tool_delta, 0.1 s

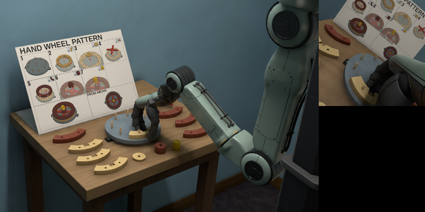R 5 807 1412, -1 100 0, -61 -1 79, 38, tips 20 28 148, 31 85 150, 8 85 150, -13 49 78. Base. Camera 854, 3 45 89, 100 -6 0

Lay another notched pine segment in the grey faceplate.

R504500487500500500500t500500500i500500500m500500500r500500501 B500500500
